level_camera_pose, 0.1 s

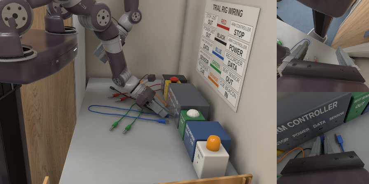R 132 465 925, 80 57 -20, -25 0 -97, 14. L -147 289 1084, -59 77 -26, -40 0 91, 94. Base. Camera 483, 2 38 92, 100 -6 0
R533616481580557480475500403014 L463572521441577474460500591094 B500500500

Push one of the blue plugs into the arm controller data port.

R533616481580557480475500403000
